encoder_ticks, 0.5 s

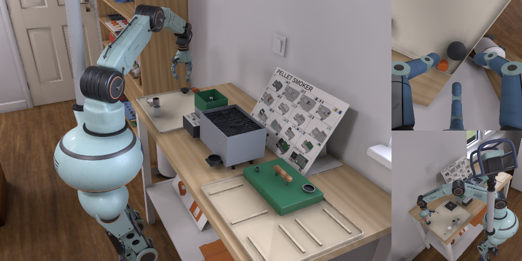R joints -42 55 58 -3 62 -48, 493 447 100, 1 1 -100, -3 100 1, 61, tips 0 -38 147, 33 19 146, -33 19 146. Torso joints 321. Base. Camera -185 -1200 786, 36 79 -50, 91 -41 -1
1570,2679,2711,2015,2756,1498,61,0,-38,147,33,19,146,-33,19,146,321,0,0,2048

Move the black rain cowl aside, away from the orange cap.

1571,2720,2706,2013,2725,1500,62,0,-39,147,33,20,146,-34,20,146,321,0,0,2048
